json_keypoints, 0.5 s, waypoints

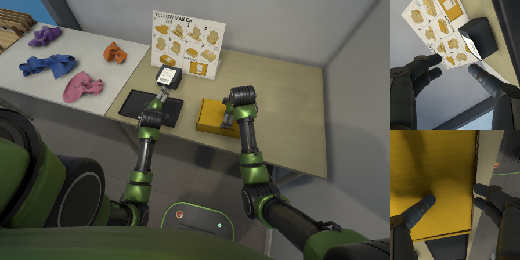R 570 -17 94, -12 13 -98, -99 -3 11, 57, tips 0 -38 145, 12 36 146, -12 36 146. L 621 308 141, 99 0 -16, -13 61 -78, 40, tips 0 29 146, 12 -28 147, -12 -28 147. Base. Camera 97 16 806, 47 11 -87, 24 -97 0
{"right": {"points": [583.8, -32.6, 212.3, 607.8, -15.3, 89.9, 531.4, -17.9, 98.7], "thumb": [0.0, -38.5, 144.7], "index": [11.5, 35.6, 146.1], "middle": [-11.5, 35.6, 146.3]}, "left": {"points": [502.9, 308.1, 160.4, 617.6, 326.3, 117.8, 625.1, 289.6, 164.5], "thumb": [0.0, 29.1, 145.5], "index": [11.5, -28.2, 146.7], "middle": [-11.5, -27.6, 146.6]}, "base": [0.0, 0.0, 0.000]}

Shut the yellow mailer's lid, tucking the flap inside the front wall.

{"right": {"points": [584.0, -32.4, 206.5, 607.3, -15.2, 83.1, 526.0, -18.2, 94.6], "thumb": [0.0, -39.7, 145.4], "index": [11.5, 38.6, 146.3], "middle": [-11.5, 38.8, 146.4]}, "left": {"points": [559.9, 361.8, 134.2, 670.5, 356.9, 79.0, 683.1, 351.3, 137.3], "thumb": [0.0, 29.6, 145.5], "index": [11.5, -28.3, 146.7], "middle": [-11.5, -27.6, 146.5]}, "base": [-0.2, 0.0, 0.000]}
